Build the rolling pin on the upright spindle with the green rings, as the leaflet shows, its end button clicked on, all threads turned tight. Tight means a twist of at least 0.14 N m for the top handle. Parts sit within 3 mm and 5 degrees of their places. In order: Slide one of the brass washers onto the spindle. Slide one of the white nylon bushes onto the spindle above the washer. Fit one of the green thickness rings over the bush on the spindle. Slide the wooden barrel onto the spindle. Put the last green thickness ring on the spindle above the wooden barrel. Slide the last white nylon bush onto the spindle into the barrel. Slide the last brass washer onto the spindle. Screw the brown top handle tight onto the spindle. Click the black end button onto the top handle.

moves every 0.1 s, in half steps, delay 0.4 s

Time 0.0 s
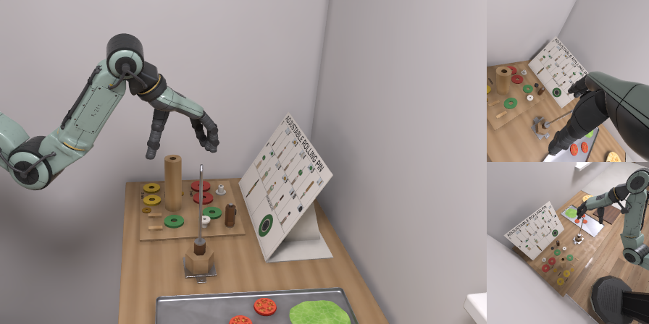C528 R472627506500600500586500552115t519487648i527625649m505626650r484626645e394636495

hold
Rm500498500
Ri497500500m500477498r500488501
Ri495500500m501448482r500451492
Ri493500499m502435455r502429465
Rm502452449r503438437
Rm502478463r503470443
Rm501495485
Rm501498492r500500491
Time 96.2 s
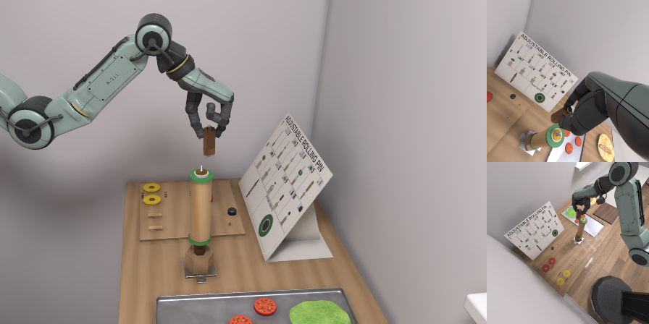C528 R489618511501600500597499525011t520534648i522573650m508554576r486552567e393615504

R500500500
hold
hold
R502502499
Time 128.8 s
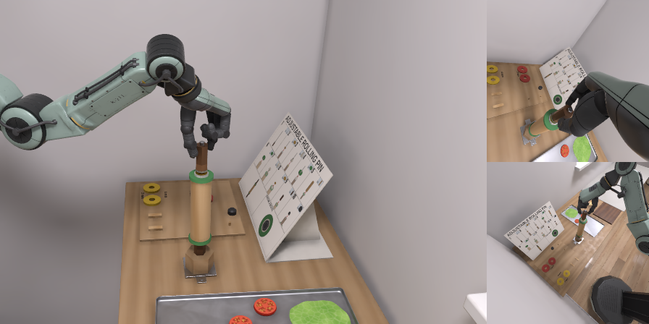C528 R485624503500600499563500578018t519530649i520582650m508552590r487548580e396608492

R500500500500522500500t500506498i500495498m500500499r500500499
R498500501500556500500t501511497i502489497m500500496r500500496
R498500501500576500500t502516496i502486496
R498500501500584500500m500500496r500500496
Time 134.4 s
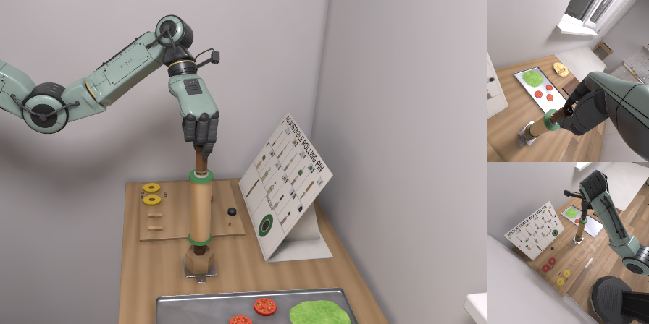C528 R485625503500600500544500410011t519535648i521576650m509554575r486551567e395612519

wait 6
R500498500500502500500t501507498i501493498
R500498500500504500500t500499500i500499500
R501498502500504500500i500501500
R501498502500498500500
R500500500500466500500t501500500i500501500
R500500500500432500500t501499500i500501500
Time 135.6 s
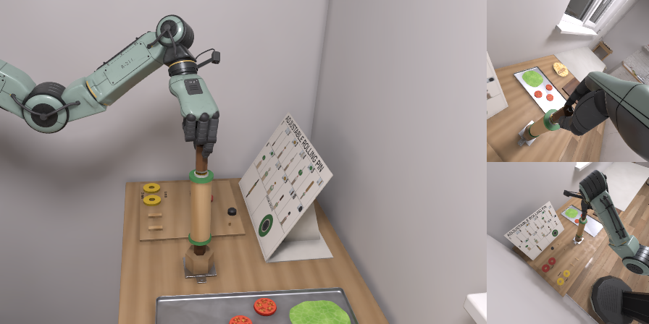C528 R485625503500600500543500410011t519535648i521576650m509554575r486551567e395612520

R497502499500416500500t500497500i499503500
R497500497500410500500
R499500498502408499500t500499500i500502500m500500501r500500501
R500500500502406499500t500499500i500501500m500499506r500498505
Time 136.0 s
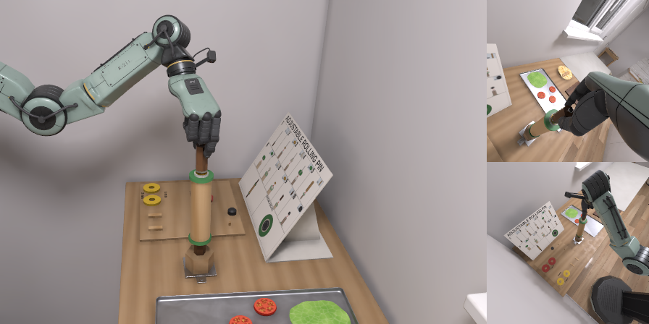C528 R485625504500600500557500418014t520533648i521578650m509554575r486551567e394613519

R499502498502406499500i500501500m500499507r501497507
R499500498503410501500m499500507r501497508
R499498498503412501500i500501500m500500503r501499507
R499500498504412500500m500500503r500500505
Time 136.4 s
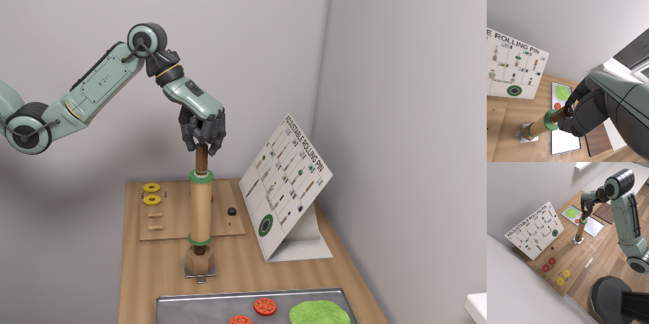C528 R485624503500600499596500473017t519531648i520581650m509554576r486551567e389621510

R499500498504414500500m500500503r500500503
R499500498502418499500r500500502
R500498500502426499500m500500503
R500498500503430501500m500500503
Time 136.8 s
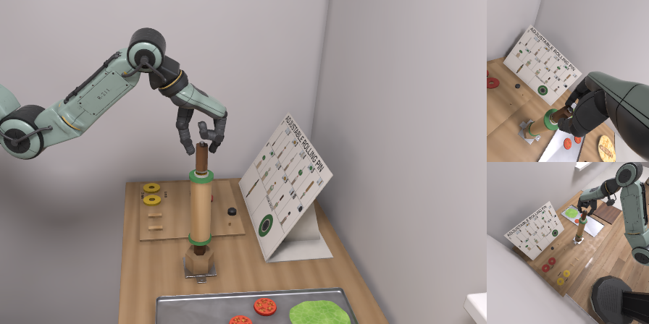C528 R485625503500600499592501540018t519530648i520582650m508553583r487548577e390618499

R499498498503446501500t500502501i500496500m500500504
R500500500502474499500t500504501i500495500
R498500501500492500500t500504500i500494500
Rt500506500i501494500
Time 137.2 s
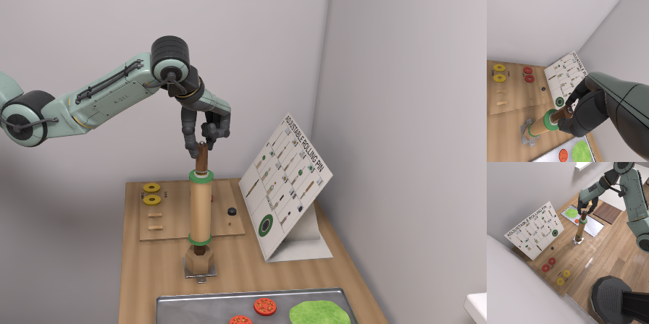C528 R485625503500600499553501585018t519530648i520582650m508553587r487548579e397607491

R498500501500498500500t500505500i501494500
R500500500500496500500t500501500i500498500
R500500500500512500500t501506498i501493498m500499498r500500499
R500502500500538500500t501511496i502487496m500499496r500500496
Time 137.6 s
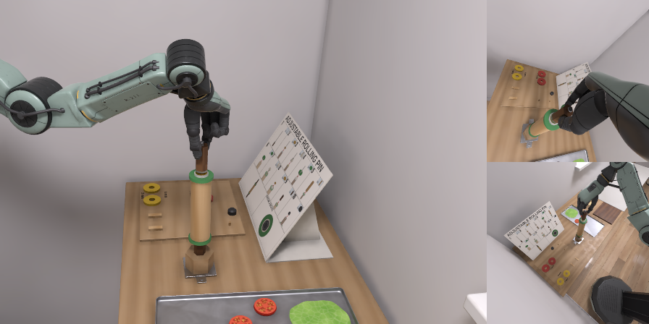C528 R485625503500600500535500594012t520534649i520578650m508553590r487548580e401599489

R500500500500556500500t502516495i503484495
R498500501500566500500m500500496r500500496
R498500501500574500500t502516496i502484495m500500496r500500497
R500500500500582500500m500500496r500500497
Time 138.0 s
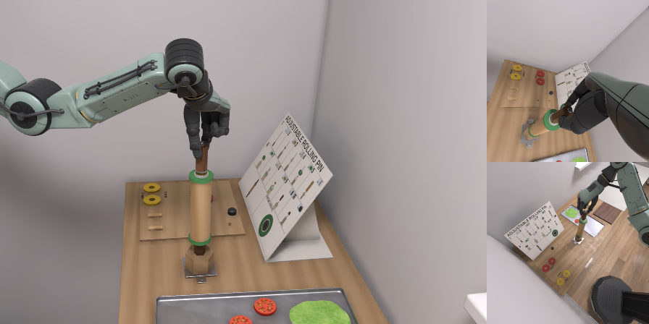C528 R485625503500600500542500591010t519535649i521576651m508553589r487548579e400600490

R501500502500586500500m500500496r500500497
R499500503498588501500t503516496m500500496r500501497
R499500503498590501500
R501500502498590501500m500500496r500501497
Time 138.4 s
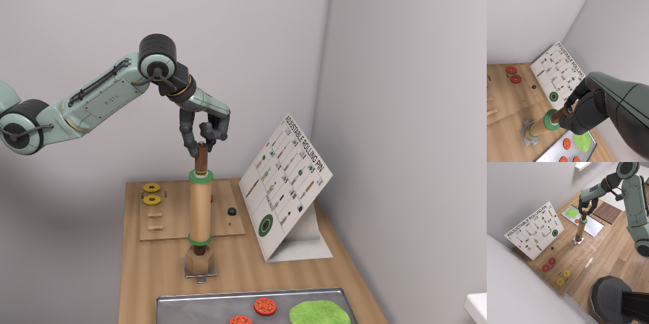C528 R485625503500600500582500558009t519536648i521575650m508552584r487548574e393613493

R501500502496590501500
R501498502496590501500
R501498502498590501500m500501498r500501498
R501500502498588501500
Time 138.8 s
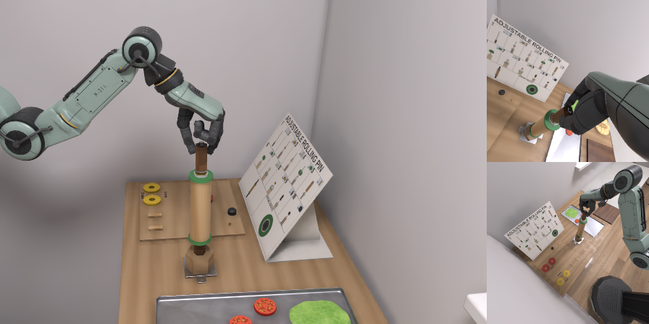C528 R485625503500600501600500493009t519536648i521575650m508552579r487549571e388621502

R500498500496586501500t503515496i502485496r499502499
R500498500496564501500t501507498i501493498r500500501
R501498502497530503500t499500500i500500499m500499501r500499501
R499498503499510503500t500499500i500501500
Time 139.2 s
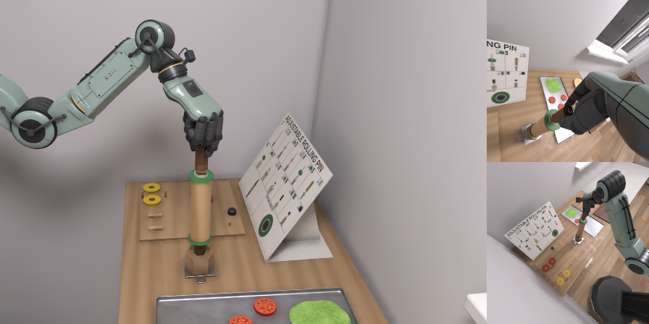C528 R485625503501600502573501432009t519535649i521575650m508553576r487550568e390619514

R498498501
R500498500500478500500t501499500i500501500
R500500500500442500500t501499500
R498502501500420500500t500495500i499505500m500500502r500500501
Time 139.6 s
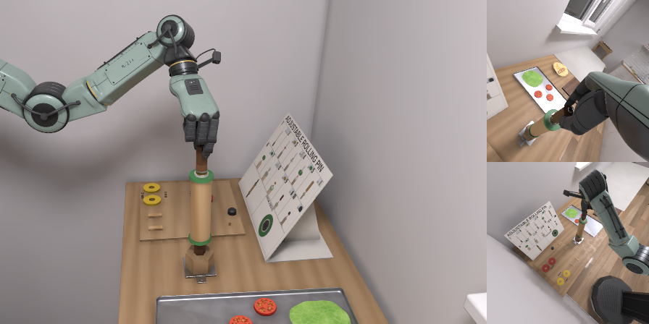C528 R485625503500600500542500409011t518534649i521576650m509553576r487550568e395612519

R497500499500414500500t500495500i499506500m500500505r500499506
R499500498500412500500t500497500i499506499r500499507
R500500500502410499500t501500500i500502500m499500509r500499507
R500500500502408499500i500499500r500500506
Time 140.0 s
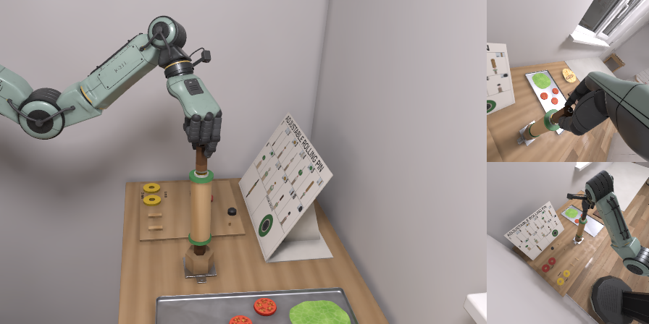C528 R485625503500600500565500424013t519533649i521578650m509552577r487550568e393615518

R499500498502410499500m500500506r500500504
R499500498503410501500
R499500498503410501500m500501502r500500501
R501500497504412500500
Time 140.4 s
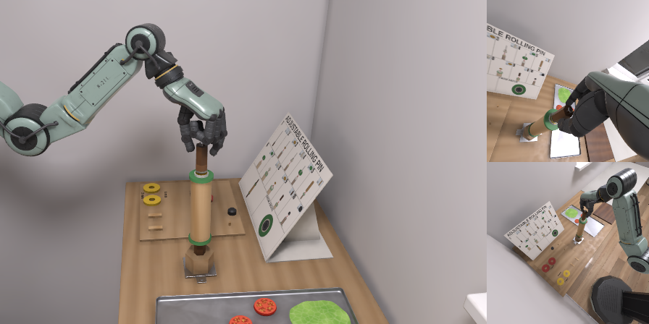C528 R485625504500600499598500482020t519529649i520584650m508552584r487548576e388621508

R502500499504416500500
R500498500503430501500t500503500i500497500m500500501
R498498501502460499500t500505500i501494500
R497498499502486499500
